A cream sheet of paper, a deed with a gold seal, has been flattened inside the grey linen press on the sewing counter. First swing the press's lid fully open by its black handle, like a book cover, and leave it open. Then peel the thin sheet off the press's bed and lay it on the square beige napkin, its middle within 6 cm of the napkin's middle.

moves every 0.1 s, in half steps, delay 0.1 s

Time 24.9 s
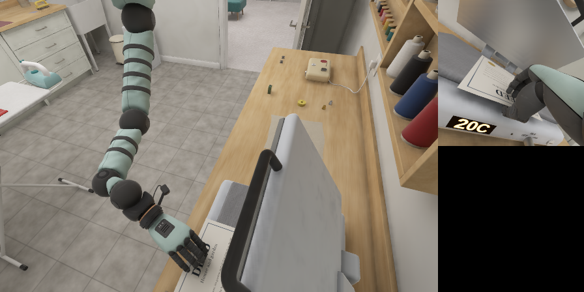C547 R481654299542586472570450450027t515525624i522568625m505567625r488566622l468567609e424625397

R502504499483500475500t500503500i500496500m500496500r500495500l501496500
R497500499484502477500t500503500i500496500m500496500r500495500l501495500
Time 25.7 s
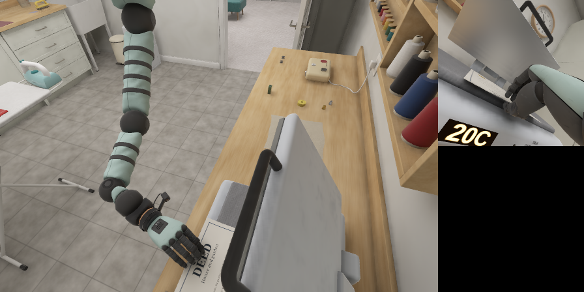C547 R482653299564563456551422464008t515534624i521557625m505556625r489553622l470554610e421630401

R500494500498500497500t500504500i500495500m500495500r500495500l501495500
R500484500t500504500i499495500m500495500r500496500
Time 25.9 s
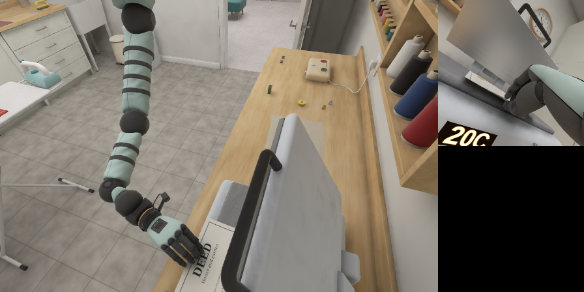C547 R482652299565561455549421464002t515536624i521554626m505553625r489550622l471550610e421630401

R502472499t500504500i500494499m500495500
R503454498t500504500m500495500
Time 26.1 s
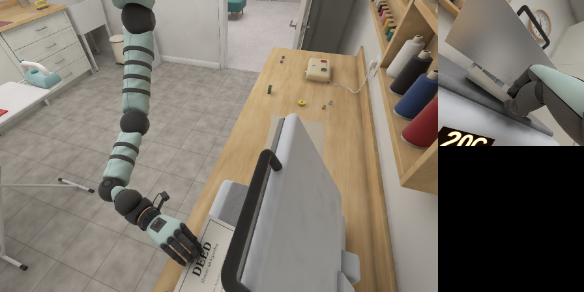C547 R482650299566560455549420464000t515538624i521551626m505550625r489548622l472548610e421630401

R503438498t500505500
R502430496t500507500
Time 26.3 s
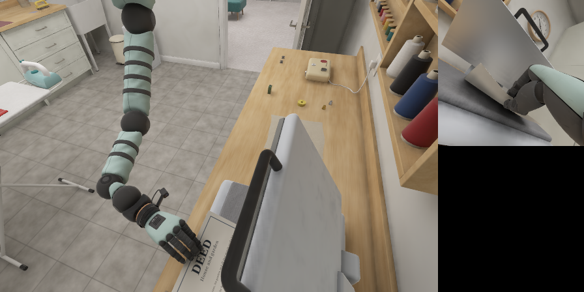C547 R482644299565561455549420464000t515538625i521550626m505548626r489547622l472548610e421631402

R503436498t500506498i500496499
R503452498t501511496i499493497m500496498
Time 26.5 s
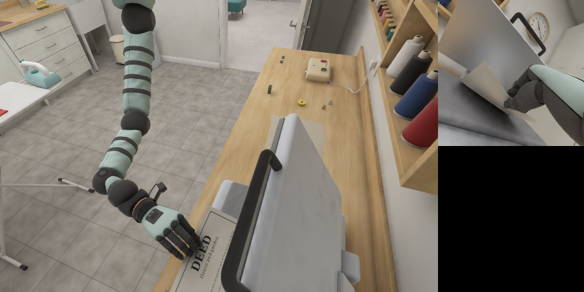C547 R483636298565561455549420464000t515538626i521551626m505549626r489547622l472548610e421631402

R503470498t501516494i499490496m500495497
R502486499
